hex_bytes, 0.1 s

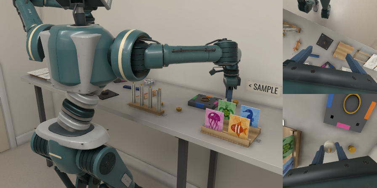R 413 498 1222, 1 100 0, 15 0 99, 36. L -276 277 1446, 0 100 0, -87 0 50, 110. Base. Camera 562, 0 35 94, 100 1 0

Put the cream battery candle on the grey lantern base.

8AD8757C48037FB8D6B88800800800800800800000800800800
